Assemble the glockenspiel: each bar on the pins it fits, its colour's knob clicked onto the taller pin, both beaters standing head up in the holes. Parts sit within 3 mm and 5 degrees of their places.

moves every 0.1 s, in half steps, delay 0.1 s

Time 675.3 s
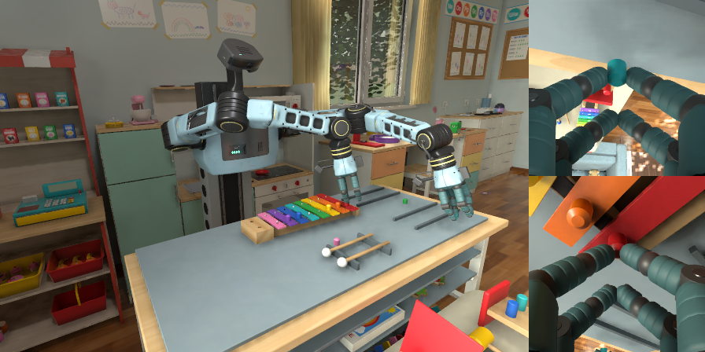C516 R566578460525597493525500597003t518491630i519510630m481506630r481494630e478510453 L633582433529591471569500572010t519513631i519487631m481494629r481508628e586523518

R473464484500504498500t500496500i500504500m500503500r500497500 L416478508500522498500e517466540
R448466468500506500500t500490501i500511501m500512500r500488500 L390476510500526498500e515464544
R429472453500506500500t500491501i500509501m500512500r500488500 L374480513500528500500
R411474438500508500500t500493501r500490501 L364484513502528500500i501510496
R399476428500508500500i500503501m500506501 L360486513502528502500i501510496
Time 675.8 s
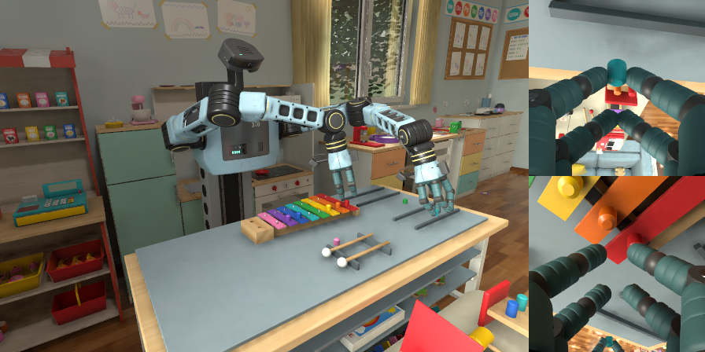C516 R560573456525597493527500596017t518484630i519517630m481515630r481485630e472505448 L617579433526591467579500561010t519513631i519487631m481494629r481508628e589517526

R390476421500508500500t500498500 L358486513502528502500i501510496
R385478420500508502500i500502500r500498500 L358486513500528502500i501510496
R385480420500508502500i500501500r500499500 L358488512500526500500i501510496
R385482420500508502500 L360488511500526500500i502510496e493482495
R385484420500508502500 L360490511500526500500i502510496e488476486
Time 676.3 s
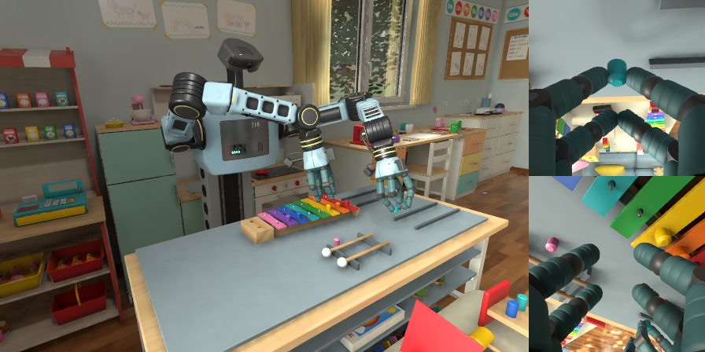C516 R537568438525596491533500594024t518480631i519520631m481520631r481480631e446498435 L587576436519591462590499543010t519513631i519487631m481494629r481508628e590512531

R385484420500508502500 L360492511500526502500i502510496
R385486420500508502500e390500484 L358492512500528502500i502510496
R385488420500508502500e393504489 L358494513502528502500i502510496
R388492421500510502500 L358494513502528500500i502510496
R394496426500510502500 L360496513500528500500i502510496
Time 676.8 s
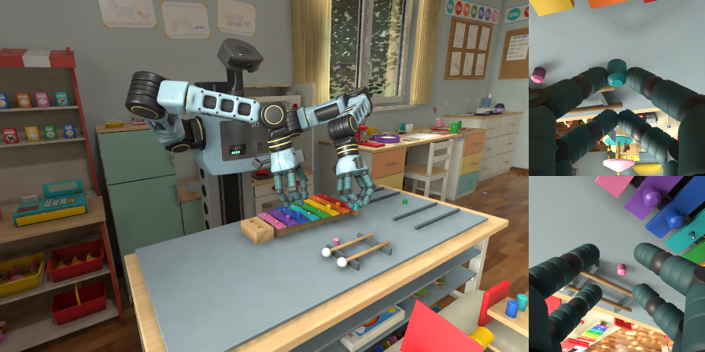C516 R517565424525596490538500593024t518480631i519520631m481520631r481480631e428498432 L561574438513591460596499528010t519513631i519487631m481494629r481508628e587508527

R411502438500510502500 L368498512500528500500i502510496
R431506451 L380502510500528500500i502510496
R457508471 L404506508500528500500i502510496
L430510508500524502500i502510496
R491502497498502500500 L461508507500516502500i502510496
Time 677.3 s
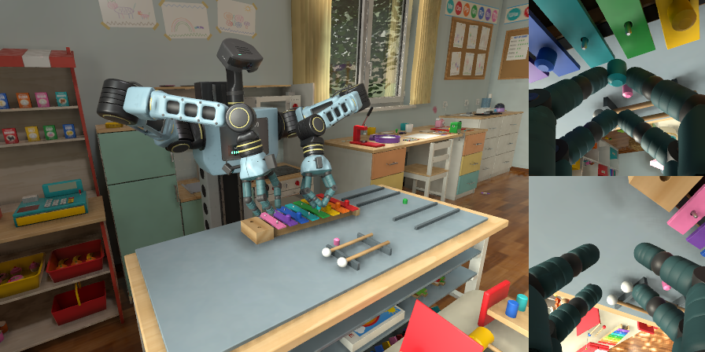C516 R500565411524597489543500590024t518480631i519520631m481520631r481480631e412501431 L536574440506591458600498509010t519513631i519487631m481494629r481508628e582506518

Li502510496
Li502510496
Li502510496
Li502510496
Li502510496
Li502510496
R500498502 Li502510496
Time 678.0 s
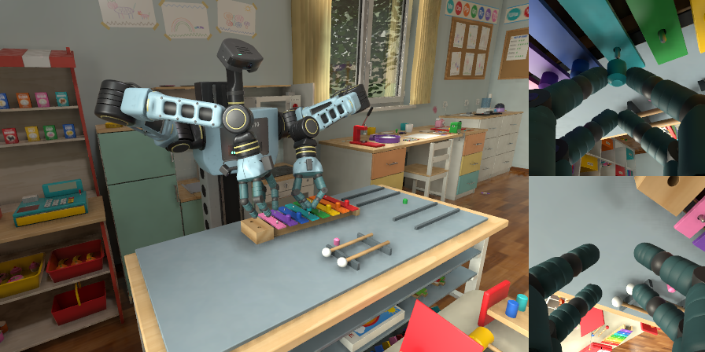C516 R499566411524596488543500590024t518480631i519520631m481520631r481480631e411501432 L530575440502591458600499502010t519513631i519487631m481494629r481508628e581506517

R502498502 Li502510496
R503498504 Li503510496
L501498504i503510496
Li503510496
Li503510496
Li503510496
Li503510496
L500502502i503510496
L500504502i503510496
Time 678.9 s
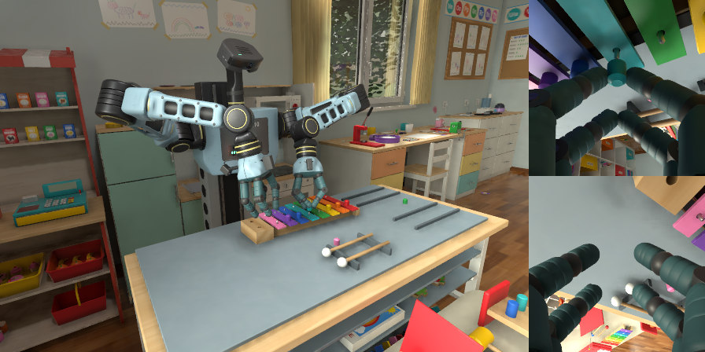C516 R499566411524596488543500590024t518480631i519520631m481520631r481480631e412501431 L531575440502591458600499502010t519513631i519487631m481494629r481508628e581506517

L500508502i503510496
L500512502i503510496
L498514502i503510496
L498514502i503510496
L498512502i503510496
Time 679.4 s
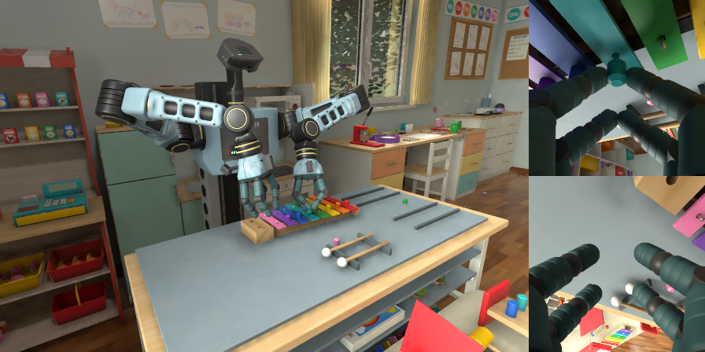C516 R499566411524596488543500590024t518480631i519520631m481520631r481480631e412501431 L531577440502591458600499502010t519513631i519487631m481494629r481508628e581507516

Li503510496
Li503510496
L500500502i503510496
Li503510496
Li503510496
Lt500495498i503507497m500502499r500498499
Lt500498500i501502500m500501500r500499500
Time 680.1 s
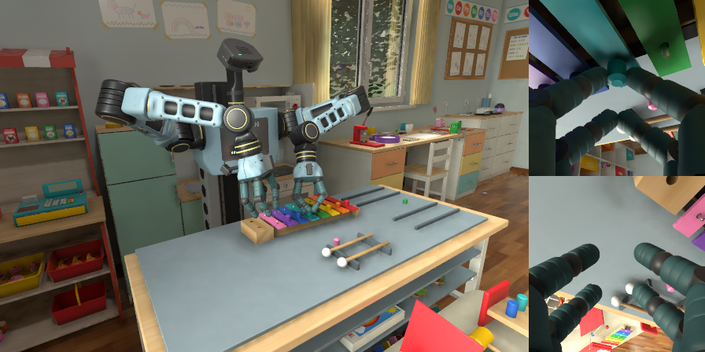C516 R499566411524596488543500590024t518480631i519520631m481520631r481480631e411501431 L531579440502591458600499502010t519513631i519487631m481494629r481508628e581508516

L500498502t500501500i500499500m500499500r500501500
L500492500508500501500t500503500i500497500m500497500r500503500
L500486498518502501500t500504500i500497500m500496500r500504500e486490486
L500480498527502502500
L500478498527502502500t500502500m500494501r500504501
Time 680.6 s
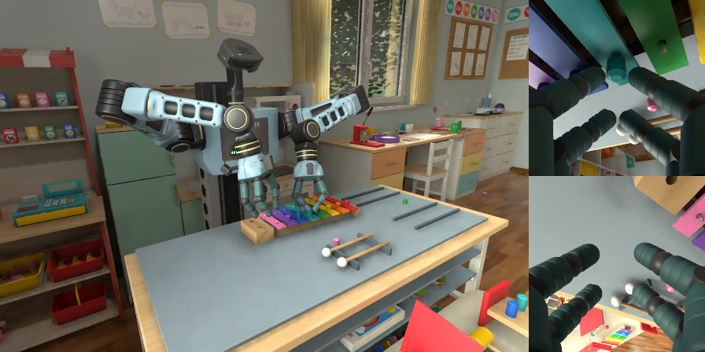C516 R499566411524596488543500590024t518480631i519520631m481520631r481480631e412501431 L531577440502594465600499501017t519517631i519483631m481491629r481511629e579507515

L498482500521500503500m500493502r500505502
Lm500493502r500505502
Li500499500
Lr500503501
hold
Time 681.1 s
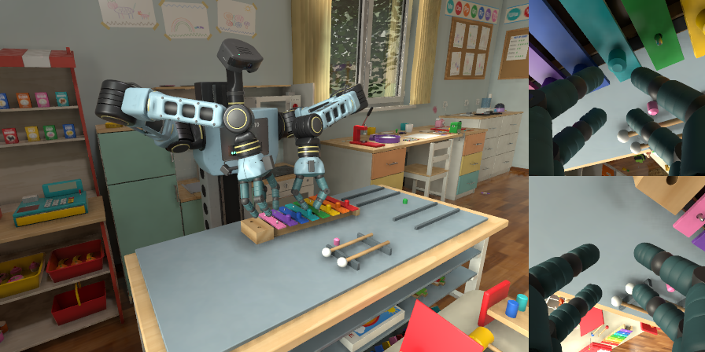C516 R499566411524596488543500590024t518480631i519520631m481520631r481480631e411501432 L531575440500597474600500501019t519518631i519482631m481483631r481517631e578506513

Lm500499500
Lt500495500i500506500m500504500r500496500
hold
L500500502t500495500m500505500r500495500
L500502502t500495500i500506500m500505500r500496500
L500510502t500495500i500506500m500505500r500496500
L500518500t500495500i500506500m500505500r500496500
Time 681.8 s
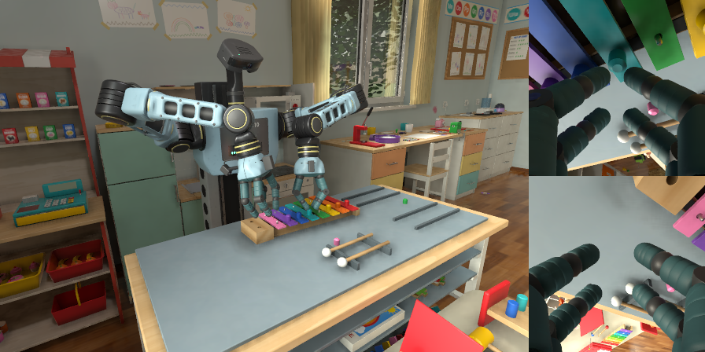C516 R499566411524596488543500590024t518480631i519520631m481520631r481480631e411501432 L531575440501597474600500501008t519512631i519488631m481488631r481513631e578506513

L500524500t500495500i500506500m500505500r500496500
L500526500t500495500i500502500m500505500r500496500
L500526502t500500499i500500499r500496500
L500526500t500498499i500503499m500501500r500499500
Lt500495498i500509497m500506497r500494497
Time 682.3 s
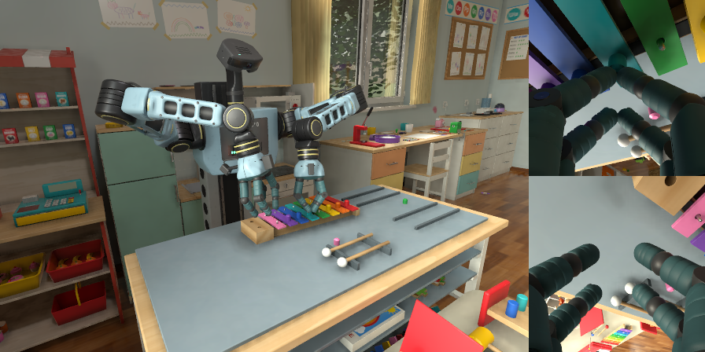C516 R499565411524596488543500590024t518480631i519520631m481520631r481480631e412501431 L531578440501597474600500501000t518508631i519492631m481494631r481508631e578507512

Lt500493498i500510497m500508496r500493496
Lm500507496
hold
R502500500500498502500 L502518502t500495499i500507498m500505498r500495498
R504496499500490502500 L502500502t500498499i500502499m500502499r500498499
R508494501499480504500 L503482504t500501500i500499500m500499500r500501500
R517494503497464509500 L512470508500506500500t500504500i500497500m500497500r500503500
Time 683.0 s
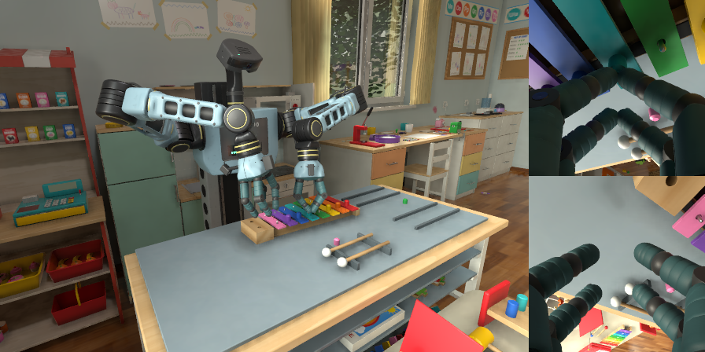C516 R499565411523597489541501591024t518480631i519520631m481520631r481480631e412501431 L531578440501597475600500501000t518508631i519492631m481494631r481507630e578508512

R528496508496450511500 L525464514500512500500t500506500i500495500m500495500r500505500
R545500513494434513500 L553466528502520500500t500511500i500488500m500487500r500511500
R559506514494424513500e577504489 L580474541502526500500r500511500
R572512516494416513500 L606484551504530499500
R578516517494414513500 L619492559504530497500m500495500
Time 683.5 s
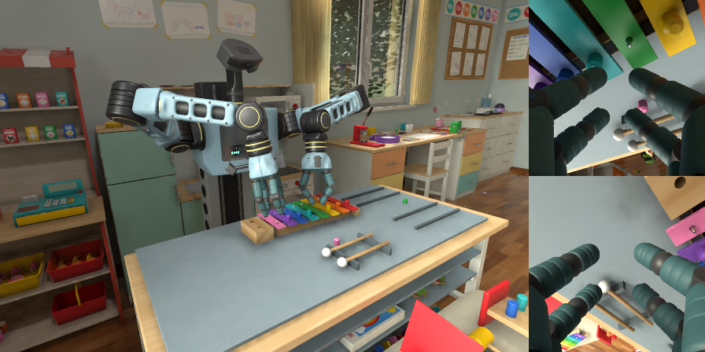C516 R505565412519598494507505600024t518480631i519520631m481520631r481480631e420502430 L537572443498597476600500492018t518518631i519483631m481484631r481516631e582507519

R578522517496412513500 L626500562506530497500
R580524517498412511500 L628504564506528497500
R580526517499412508500 L630506563506528497500e532530594
R582528519501410506500 L630508563506528497500e523524587
R580530519503410506500 L630510563506528497500
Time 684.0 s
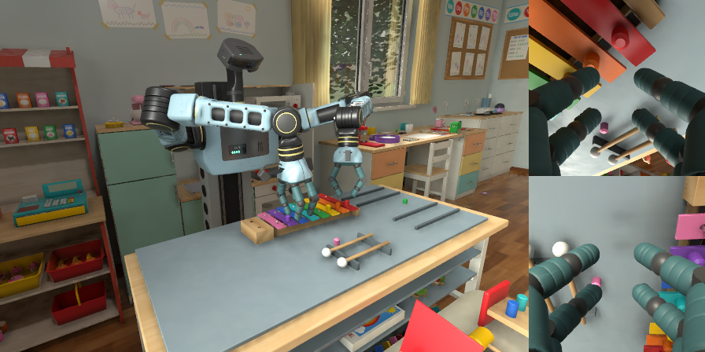C516 R521570415511599502448504586024t518480631i519520631m481520631r481480631e440507429 L563572455495598479596499472024t518520631i519480631m481479631r481520630e592512539

R578530517503410504500 L630512563506528497500
R576532516504412501500 L630514563506528497500
R571532514504412501500 L630516563506528497500
R561532512506418499500 L628518564506530497500
R546530511506428499500 L628520562506530497500
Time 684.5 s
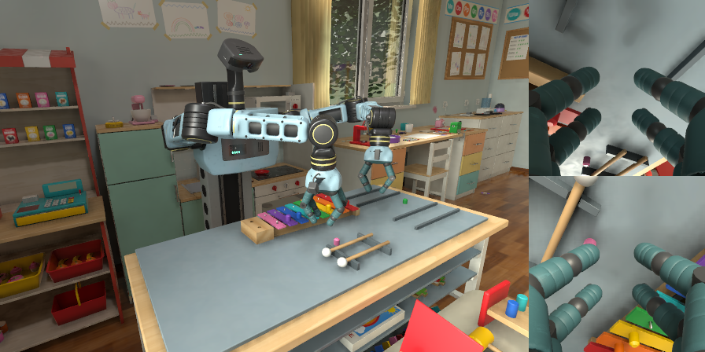C516 R538576418504599510408500539024t518480631i519520631m481520631r481480631e462517435 L589574468492598483588499453024t518520631i519480631m481479631r481520630e595518554

R530524507506442497500 L621522559504530497500
R515518506504458497500 L612522554503530495500
R507510503502474498500 L588522544503528495500
L564520532505524495500e501500492
L537514518
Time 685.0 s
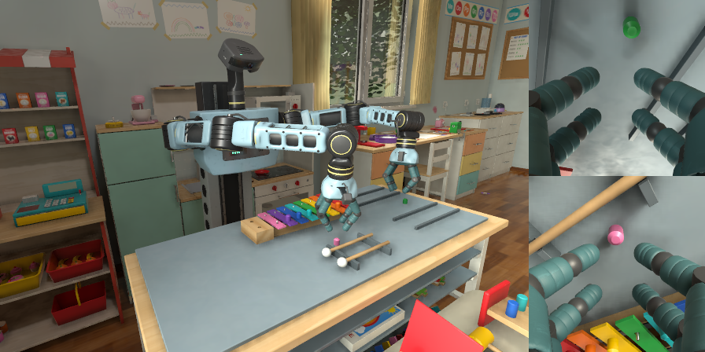C516 R545581420500599515400500501024t518480631i519520631m481520631r481480631e475524445 L613579479490599487576500435024t518520631i519480631m481479631r481520630e595522559

hold
hold
hold
hold
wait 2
R492498503 L496498501
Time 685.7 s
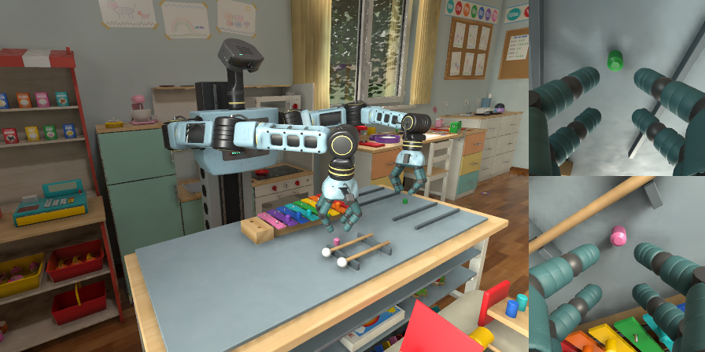C516 R545581420500599514400500499024t518480631i519520631m481520631r481480631e476525446 L618581481490599490572500431024t518520631i519480631m481479631r481520630e595522558

R490498502 L494498499
hold
hold
hold
R496500503
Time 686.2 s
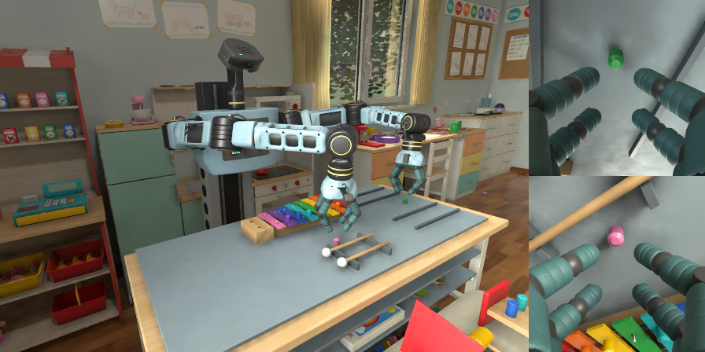C516 R544581420500599514400500499024t518480631i519520631m481520631r481480631e475524445 L618581481491599490572500431024t518520631i519480631m481479631r481520630e595522558

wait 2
R495508505
R495518509
R496528511
R498534511
R497534509
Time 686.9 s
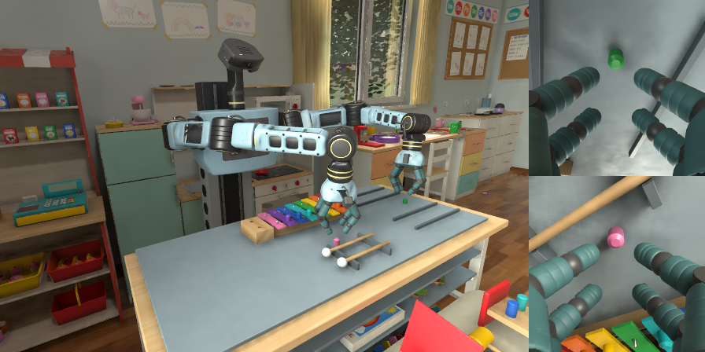C516 R544583420500599514400500499024t518480631i519520631m481520631r481480631e474525444 L618581481490599490572500431024t518520631i519480631m481479631r481520630e595522558

R497530505
R496524503
R496516501
hold
hold
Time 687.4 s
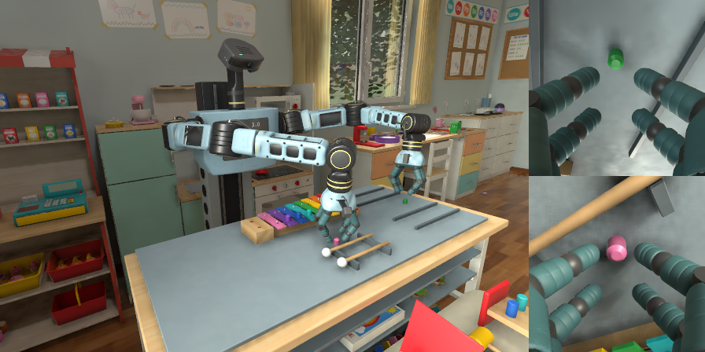C516 R544589421500599514400500499024t518480631i519520631m481520631r481480631e474528444 L618581481490599490572500431024t518520631i519480631m481479631r481520630e595522558

hold
hold
R494498503498498500500t500509501i500495500m500494500r500505500
hold
Rt500505500i500495500m500494500r500505500
R496498503500498500500t500503500i500495500m500494500r500505500
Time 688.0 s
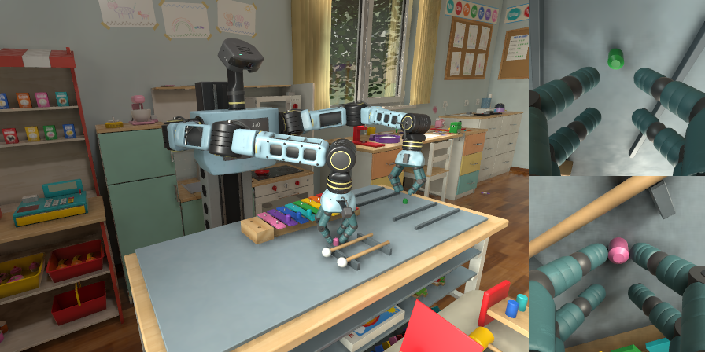C516 R544590421499599514400500498014t518487632i519517631m481516631r481483631e474528444 L618581481490599490572500431024t518520631i519480631m481479631r481520630e595522558

Rt500502499i500499499m500498499r500501499
R496494503t500506498i500495498m500494498r500505498
R494480503t500508497i500491496m500491496r500508496
R494466503500498498500i500490496r500508497
R492466503500490498500
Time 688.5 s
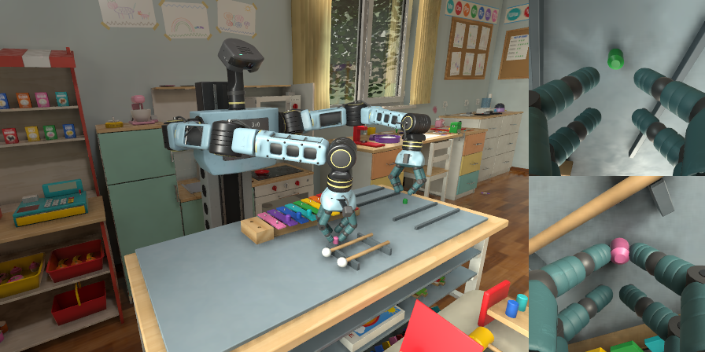C516 R544588421499599514400500497011t518489631i519516631m481508629r481490629e474528444 L618581481490599490572500431024t518520631i519480631m481479631r481520630e595522558

R487470504500478500500i500490497
R473472507500462500500
R455470512500446500500
R434466517500432500500
R418462522500420500500e423458452
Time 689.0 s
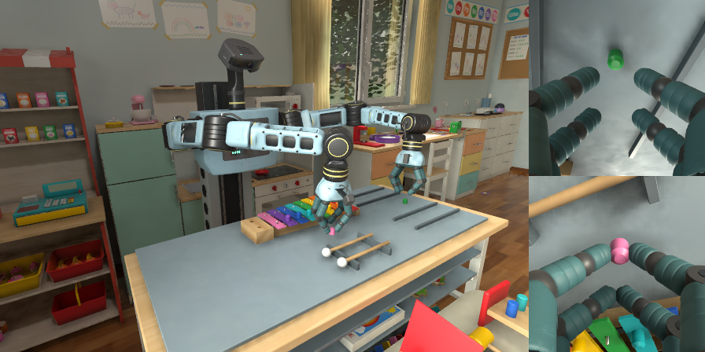C516 R540582422497599513403500475010t518489631i519516631m481506628r481492628e470523440 L618581481490599490572500431024t518520631i519480631m481479631r481520630e595522558

R407462524502414502500e418456457
R401466527502410502500e415460462
R397470527502410502500e413472464
R397474527502410502500e414476470
R397480527500410502500
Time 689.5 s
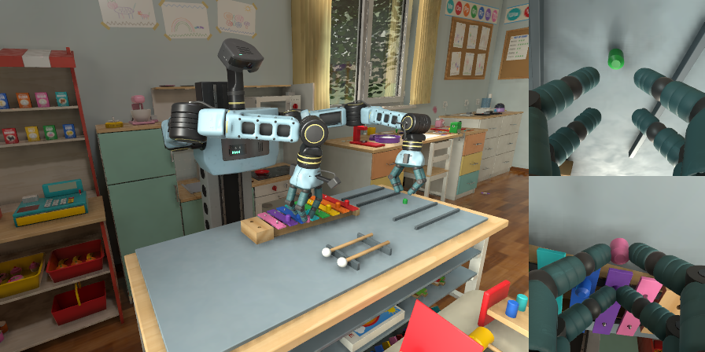C516 R522575427490599508435500424010t518489631i519515631m481506628r481492628e453515431 L618581481490599490572500431024t518520631i519480631m481479631r481520630e595522558

R403488524500412502500
R415498522500418502500
R430508518503426504500
R452516514503440504500
R469518509502456502500
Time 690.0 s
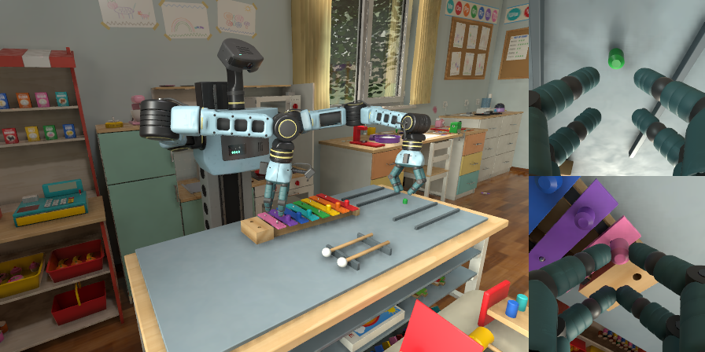C516 R505574431486599501486499401010t518489631i519515631m481506628r481492628e436512427 L618581481490599490572500431024t518520631i519480631m481479631r481520630e595522558

R483514505500474500500
R490508502500488500500
hold
hold
hold
hold
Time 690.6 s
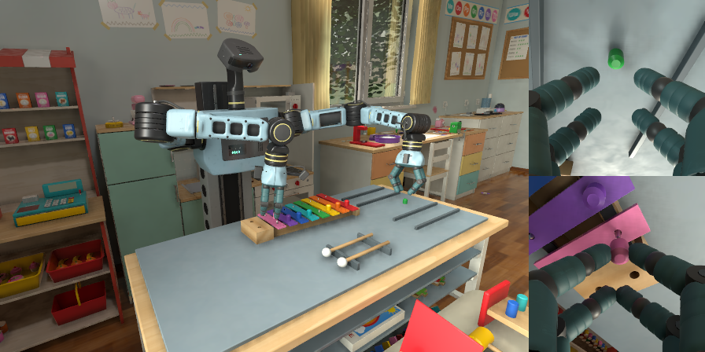C516 R502576432486599499502500400010t518489631i519515631m481506628r481492628e433514426 L618581481490599490572500431024t518520631i519480631m481479631r481520630e595522558

hold
R498500500
R500500500
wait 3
R500502502 L496506499
R501506504498500500500 L494516499
R501512504 L491528497
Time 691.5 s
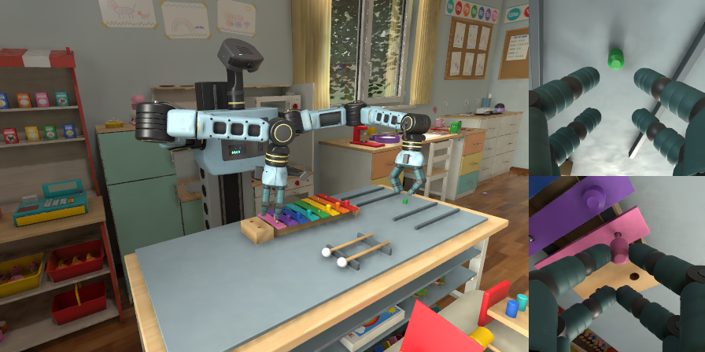C516 R502577432486599499502500400010t518489631i519515631m481506628r481492628e434514426 L618581481490599490572500431024t518520631i519480631m481479631r481520630e595522558

R500514502i500489496 L491534497
R498516500 L494534499
R498514500 L496530499
L496522501
L498514500
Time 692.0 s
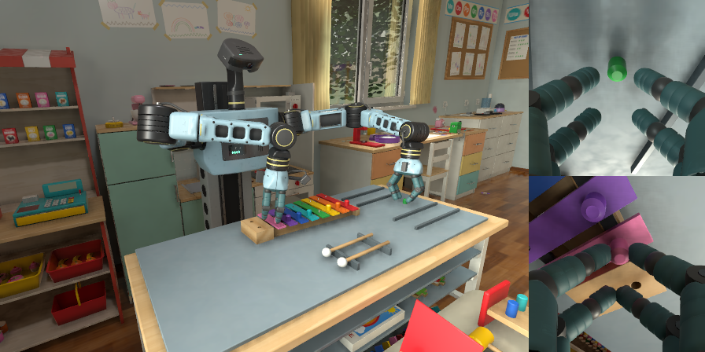C516 R503580432485599499502499400010t518489631i519515631m481506628r481492628e435515426 L617588480490599490572500431024t518520631i519480631m481479631r481520630e595523557

hold
hold
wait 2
R498500500500498500500t500503499i500494498m500499500r500501500
R498498500t500499500i500499500m500499500r500499500
R498492500t500498500i500502500m500502500r500498500
